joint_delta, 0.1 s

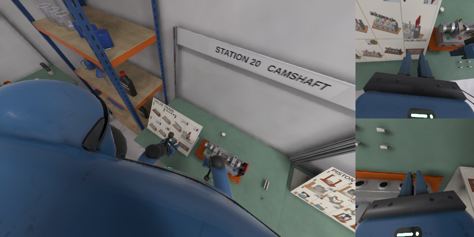R joints -30 -16 105 0 -83 21, 319 -82 65, 9 5 -99, -16 99 3, 12. L joints -6 -44 136 11 -54 162, 311 155 209, 61 -22 -76, -35 -94 0, 21. Torso joints 845. Base. Camera 91 31 936, 46 24 -85, 46 -89 0

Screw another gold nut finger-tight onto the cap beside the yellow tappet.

R520475567500497242488 L501501500500499499500 B500500500
